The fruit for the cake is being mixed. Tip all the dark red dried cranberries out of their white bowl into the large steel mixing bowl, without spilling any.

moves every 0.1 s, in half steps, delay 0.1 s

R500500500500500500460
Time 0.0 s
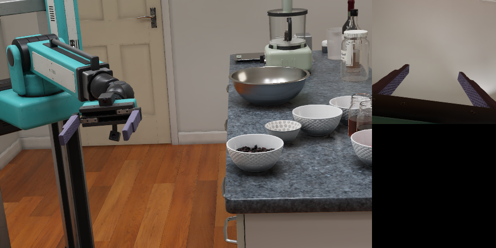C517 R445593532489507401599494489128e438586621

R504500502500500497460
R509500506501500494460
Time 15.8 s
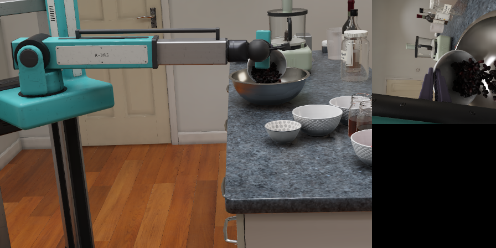C517 R574593766528512595492599489005e529583700

R501490482517504500500
R501490482518504501500
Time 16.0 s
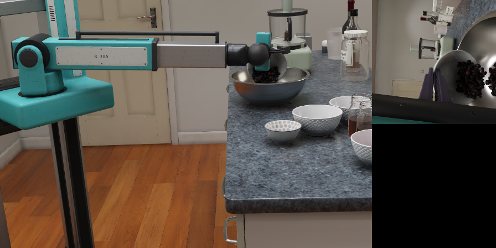C517 R574593764529508595492600494005e529585700

R500488483518502501500
R500488483517502500500
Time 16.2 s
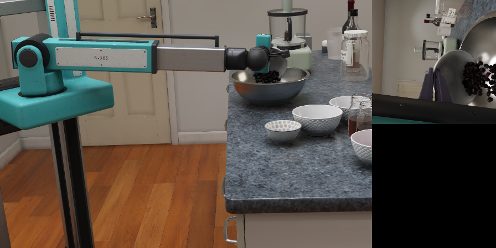C517 R574591762530500595492600502005e528589697

R500490480517502500500
R500490480518502501500
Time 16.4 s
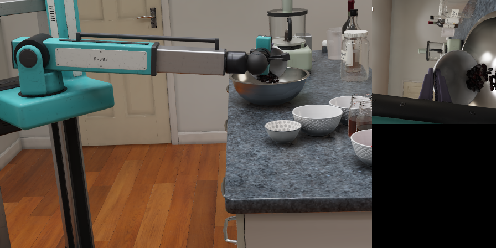C517 R574591760531495595492599508005e527592696

R500490480518502501500
R499488478518502501500
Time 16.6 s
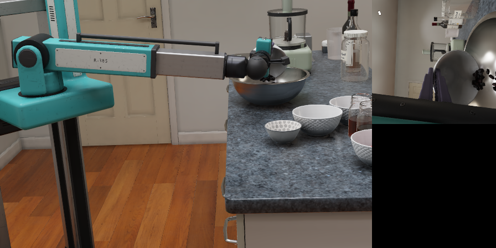C517 R574590758532489594492599515005e527594694

R499488478520502500500
R499486478520502500500
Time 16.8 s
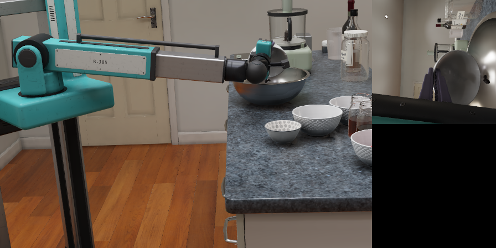C517 R574589756532484593491598519005e527596694

R500486480517502500500
R499488486513500501500
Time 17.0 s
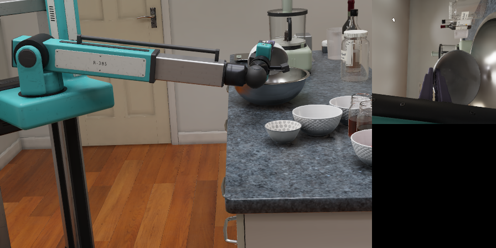C517 R574587753533477591492596527005e526599692

R500492490510500500500
hold
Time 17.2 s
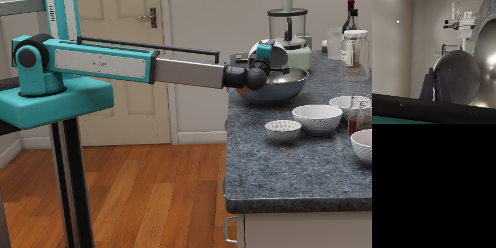C517 R574586752533474591492595530005e526601692

hold
hold
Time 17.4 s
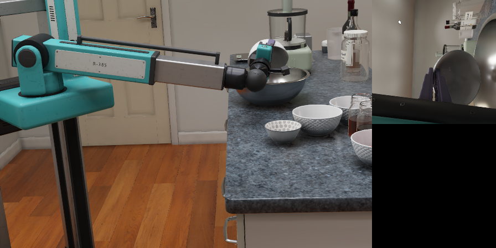C517 R574586752533473590492595531005e526601692

hold
hold
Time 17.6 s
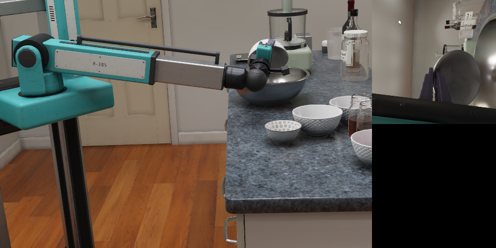C517 R574586752533473590492595531005e526601692

hold
R500494503497500500500
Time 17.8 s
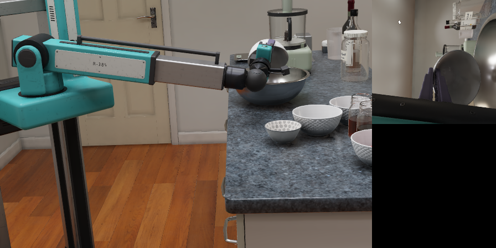C517 R574586752533473590492595531005e526601692

R499490506493500500500
R498484511483500500500
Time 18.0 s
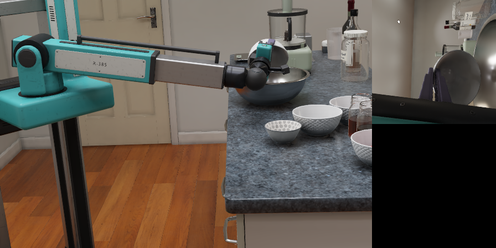C517 R574586753533476591492596528005e526598692

R499478516474500499500
R500472520469500498500
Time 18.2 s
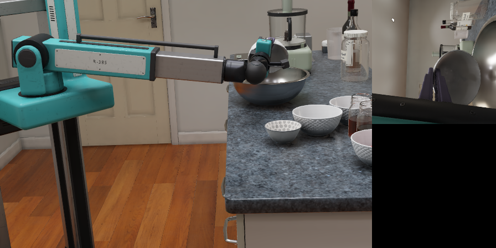C517 R574584754533483593492597521005e526595692

R500474520467500499500
R500478520466500500500
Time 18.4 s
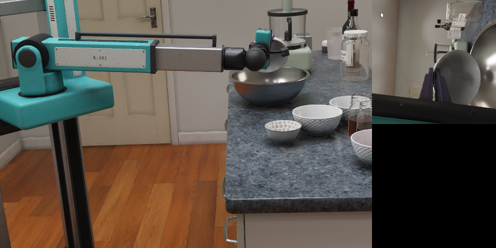C517 R574581756533498594492600505005e526581693

R500480520466500500500
R502484513466500498500
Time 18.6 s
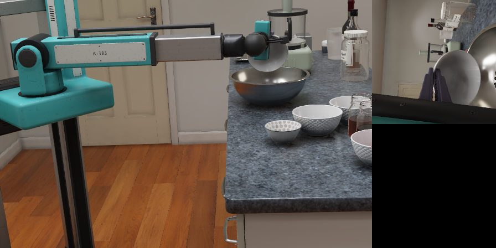C517 R574580758533508594492599494005e526577694

R504488502466500498500
R507490485464500499500
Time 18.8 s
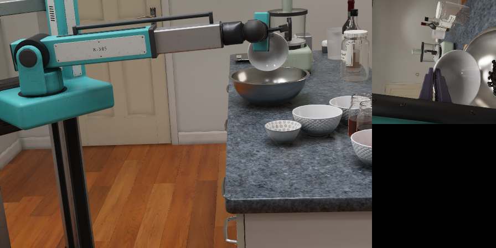C517 R574579759533521592492598481005e526568696

R509494471464500499500
R509498458464500499500
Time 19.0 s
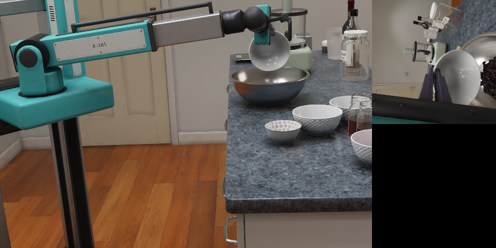C517 R575578757533534588492594467005e527559697

R511502447466500500500
R511504435464500502500
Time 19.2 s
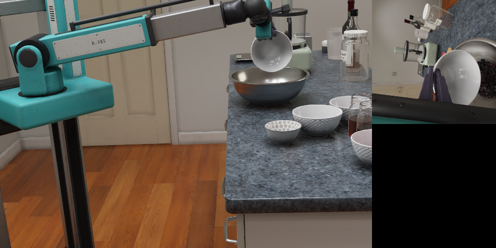C517 R576578752533545583492589455005e528552697

R511508425463500500500
R507510415463500497500
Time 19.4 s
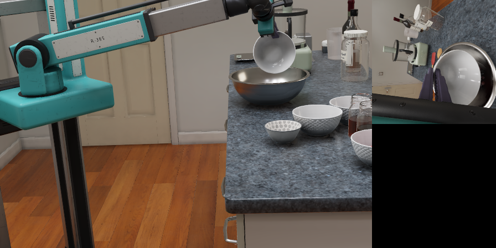C517 R578579743533559574492579440005e530543694

R504512408464500499500
R501514397463500500500
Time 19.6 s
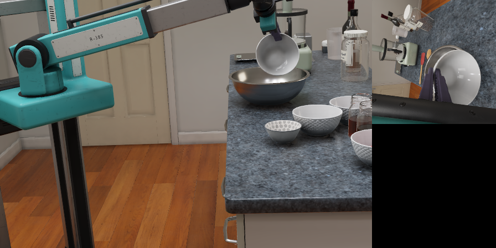C517 R578580736533566567492573432005e530540692

R500516388463498500500
R495518385464498499500
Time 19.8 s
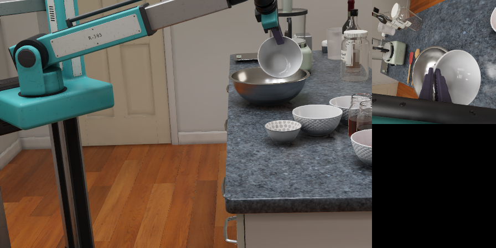C517 R578582725533575557492563422005e531536689

R491518383464500499500
R486518383464500499500
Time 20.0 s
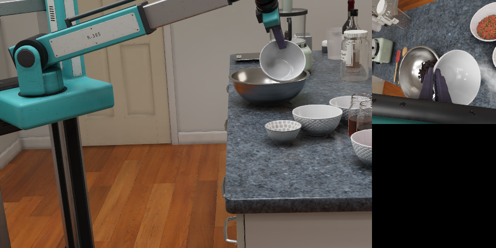C517 R577584712532582547493552415005e531534684

R483518386464500499500
R478520389463500500500
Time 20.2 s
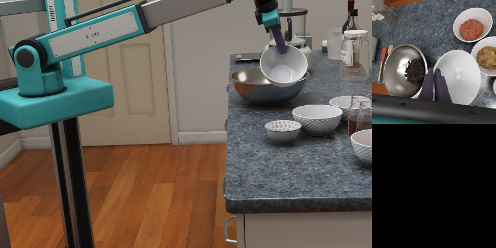C517 R576586700533587536493540409005e529532680

R476520396462500498500
R475520402462500498500
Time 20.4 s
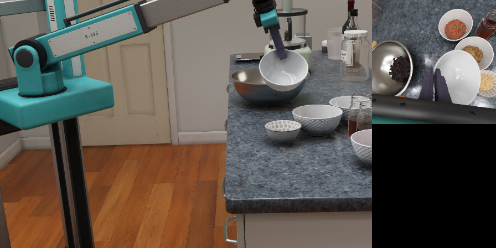C517 R573589688533591524493528404005e527531677

R474520405460500500500
R472522404460500500500
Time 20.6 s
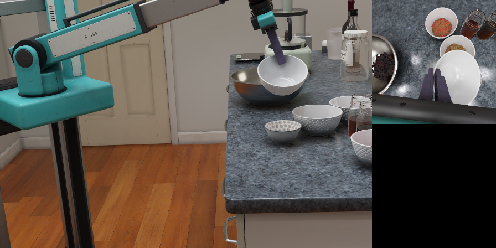C517 R570591675533594507493510401005e523532676

R469522404462500498500
R464522397463500500500
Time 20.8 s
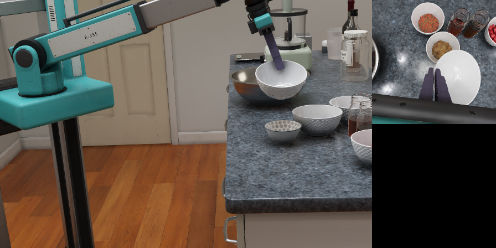C517 R567593668533594497493500400005e522533675

R460522395466500500500
R457526395470498500500
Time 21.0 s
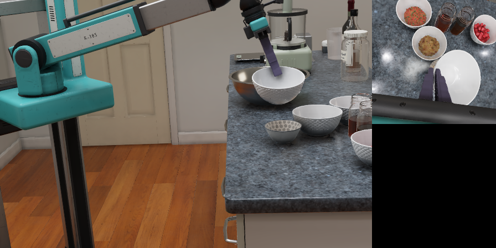C517 R563596657533593485493487401005e518536674

R455530399474498499500
R452534401483500500500
